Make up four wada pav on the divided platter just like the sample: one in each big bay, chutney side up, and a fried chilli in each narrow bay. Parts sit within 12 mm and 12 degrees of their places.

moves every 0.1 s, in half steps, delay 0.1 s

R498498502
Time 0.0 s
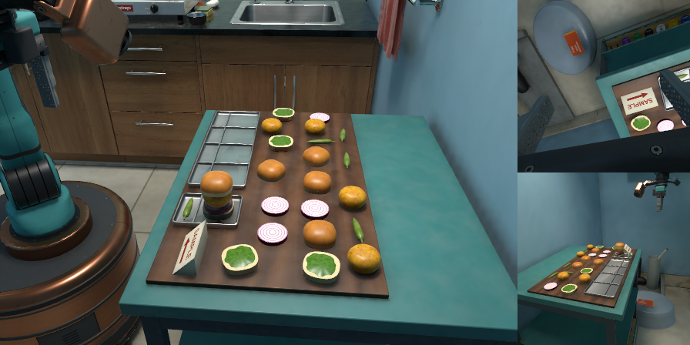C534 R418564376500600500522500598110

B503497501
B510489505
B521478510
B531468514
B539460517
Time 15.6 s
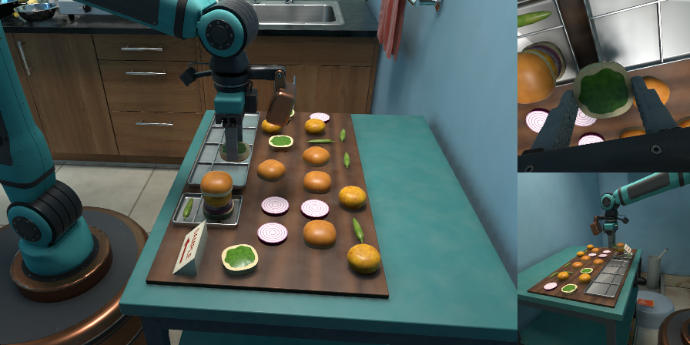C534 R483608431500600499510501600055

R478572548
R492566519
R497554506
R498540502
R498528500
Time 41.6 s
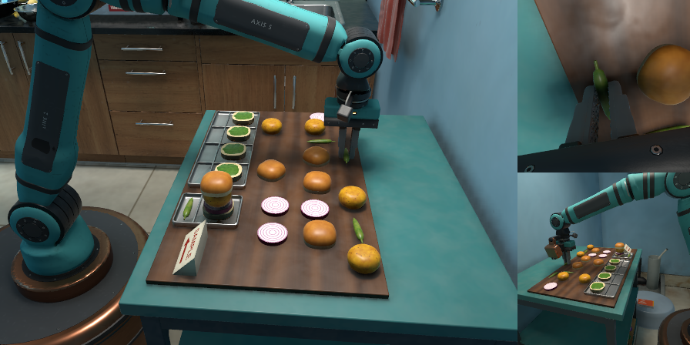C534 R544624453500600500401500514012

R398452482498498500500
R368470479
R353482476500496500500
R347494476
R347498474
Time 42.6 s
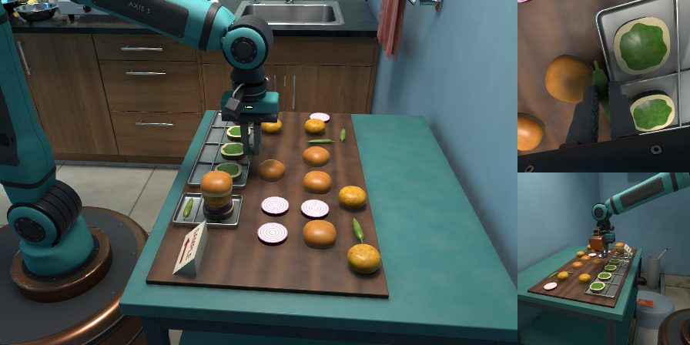C534 R488617444500600500401500511012

R367518478500498500500
R400530485500498502500
R437536491
R471536495
R488530497
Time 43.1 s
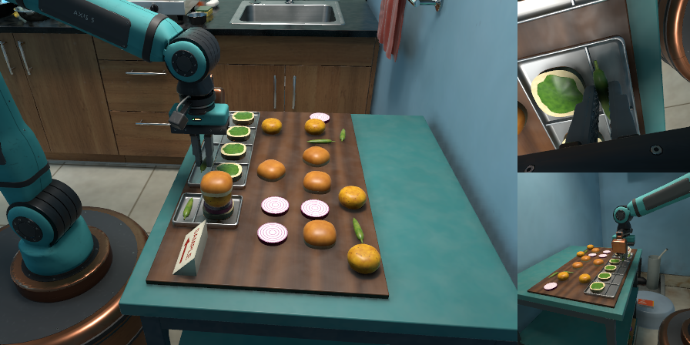C534 R466622440500600500400500510012

R496518500
R498510500
hold
hold
hold
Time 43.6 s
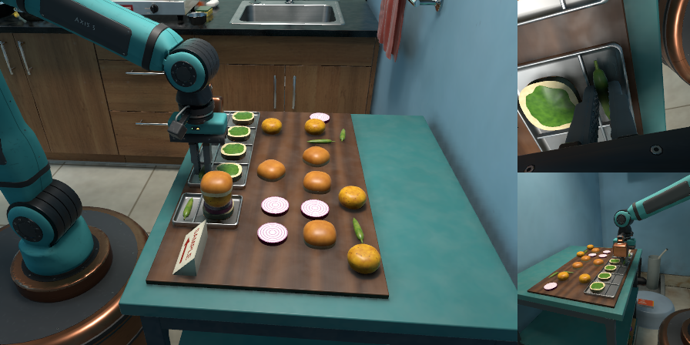C534 R465626440500600500400500510012

R498498500500500500507
hold
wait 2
R498496502
R500486500
R504472498
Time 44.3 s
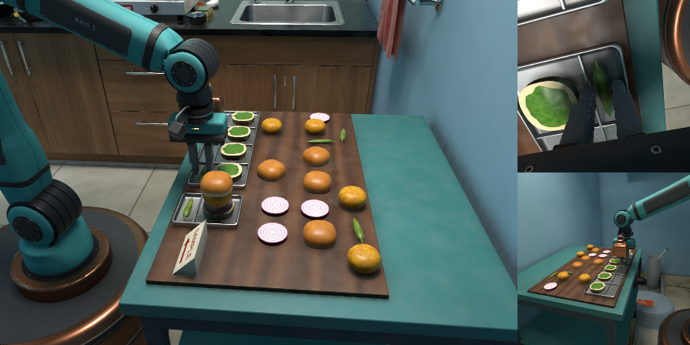C534 R465626440500600500400500510019

R525454484500498500500
R549440469
R583436448500496500500
R608442432500494500511
R624460421500494500500
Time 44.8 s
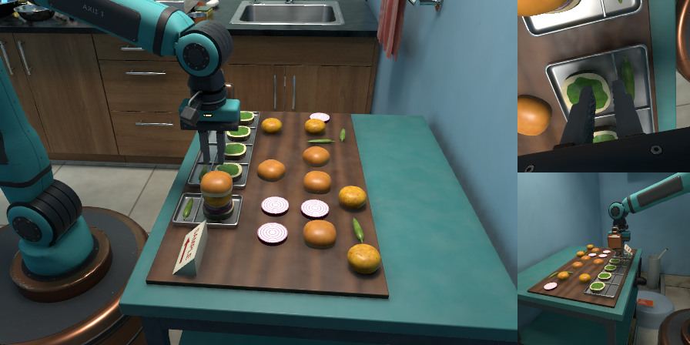C534 R475616434500600500400500508019

R630478418500494500500
R631492417500494498500
R631496416498494498500
R630498417498494498500
R631498417498494500500
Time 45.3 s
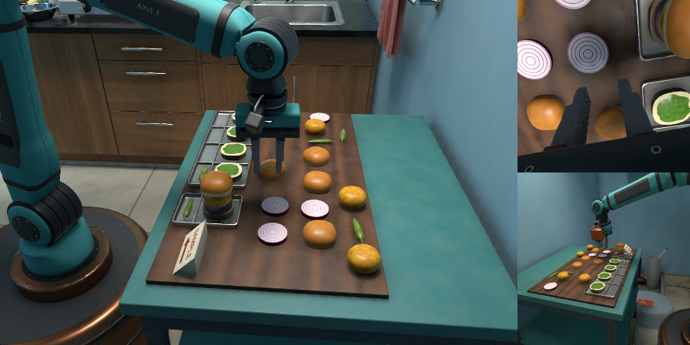C534 R502612417500600500400500504030

R631500418500494500500
R630504419500492498500
R625516422
R612526428498494498500
R584532447
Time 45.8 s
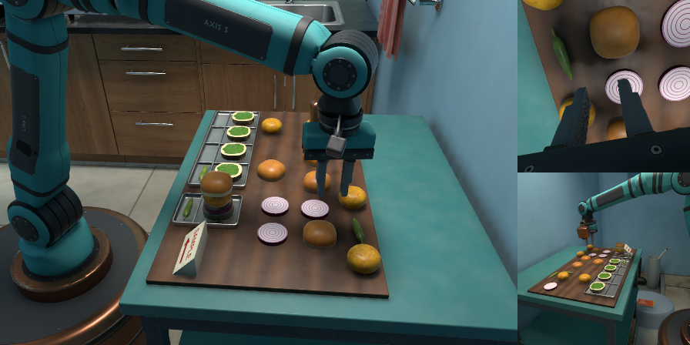C534 R530613399500600501400500499030

R554528467
R524516486
hold
hold
R498498502
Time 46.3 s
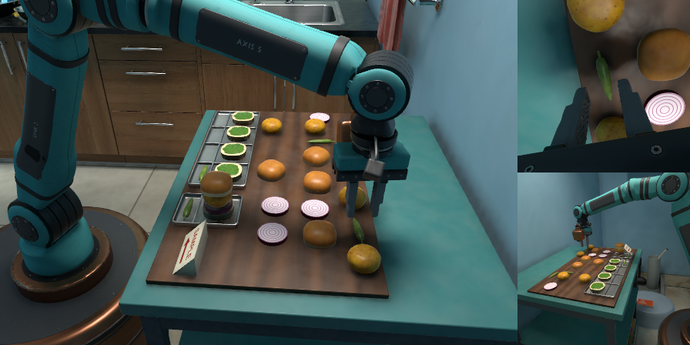C534 R540618393500600500400500498030

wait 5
R498498504
hold
hold
R500496502
hold
R498502502
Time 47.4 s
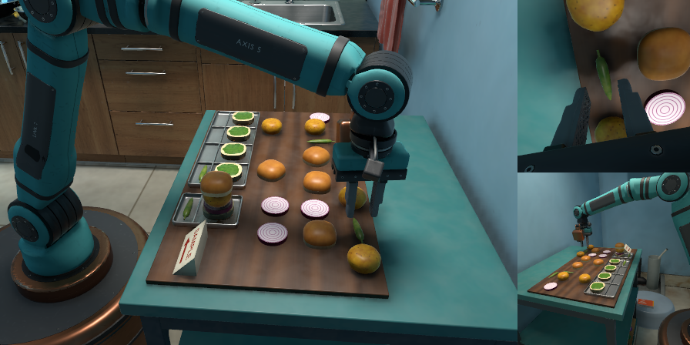C534 R540618393500600500400500498030

R498512502
R496524502
R498536502
R498540502
R498536502
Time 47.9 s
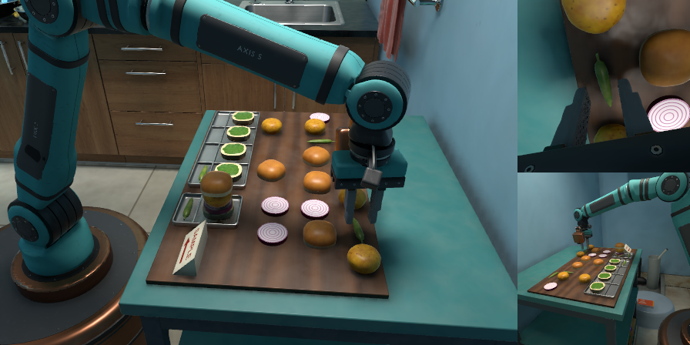C534 R539623393500600500400500498030

R498526502
R498514502
R498506502
hold
hold
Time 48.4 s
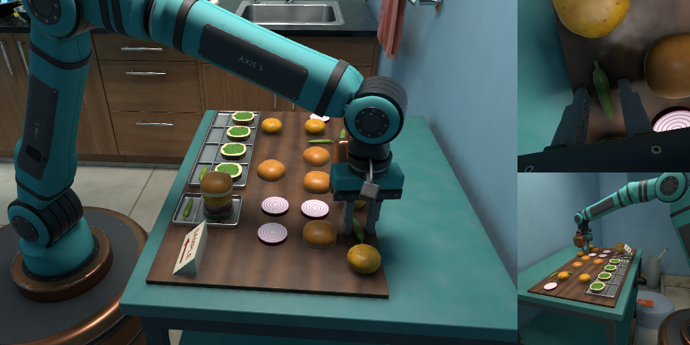C534 R539628394500600500400500498030

R498498500500498500480
hold
hold
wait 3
R498484504
R494470508
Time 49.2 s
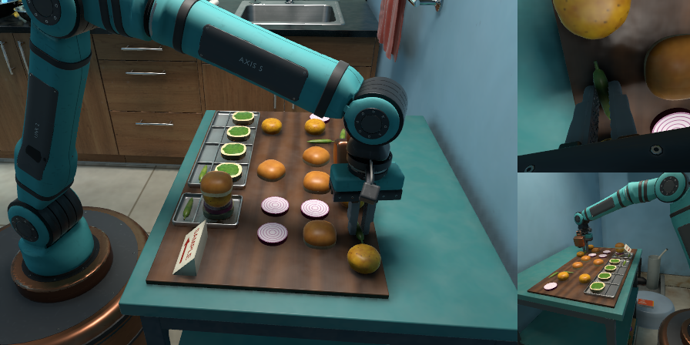C534 R539628393500600500400500497012

R475448527500502500500
R450432548500504500500
R420426578
R398434598500506500500
R384454610500506500500
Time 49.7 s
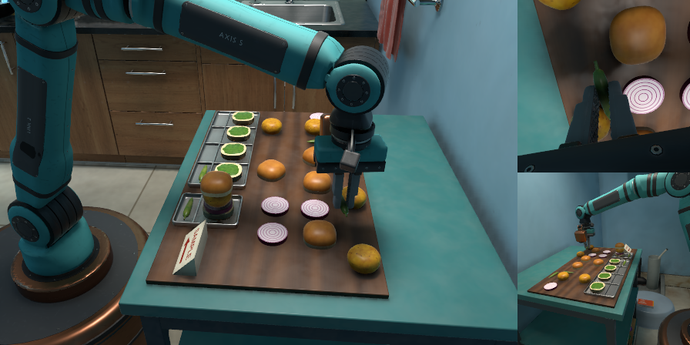C534 R531617402500600500400500499012

R381474615500506500500
R378490616500506500500
R379496615500506500500
R378498614502506500500
R379498613502506502500
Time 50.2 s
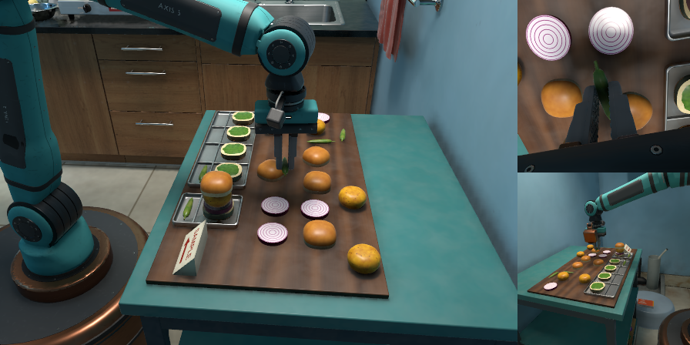C534 R506613426501600499400501503012

R378502615502506502500
R379508616502506502500
R380522615502506500500
R383536610502506500500
R400548593500506500500
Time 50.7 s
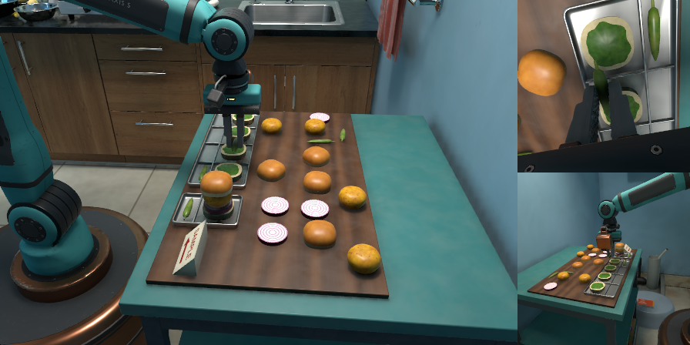C534 R480615450500600500400500508012

R422552575
R452546547
R476536522502502502500
R491522507
R498512502
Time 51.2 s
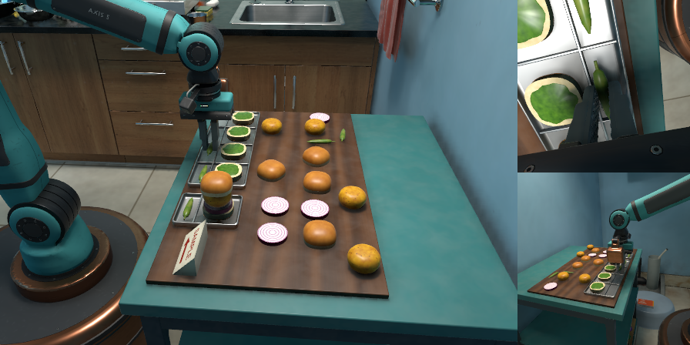C534 R467625462500600499401500510012

hold
R500500500
hold
hold
R498498500
hold
R498498498
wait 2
